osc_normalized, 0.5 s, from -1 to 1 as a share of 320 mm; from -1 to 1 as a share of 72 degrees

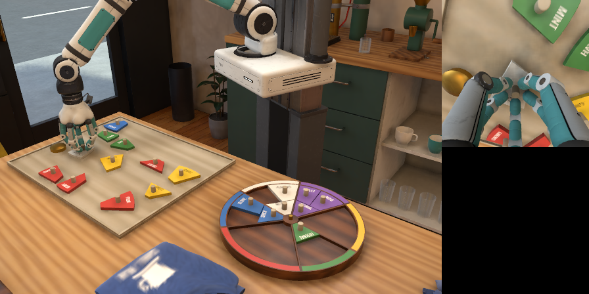R 669 -60 35, 0 0 -100, 2 100 0, 25, tips 0 -21 146, 19 -6 146, 12 17 147, -12 16 146, -19 -6 147. Base. Camera 803 1179 637, -40 -79 -47, -88 47 -3

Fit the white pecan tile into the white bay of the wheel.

[-0.001, 0.000, -0.002, 0.000, 0.000, 0.000, 0.88, 0.000, 0.023, 0.002, -0.023, 0.009, 0.002, -0.015, -0.019, 0.001, 0.016, -0.021, 0.001, 0.028, 0.008, 0.001, 0.000, 0.000, 0.000]
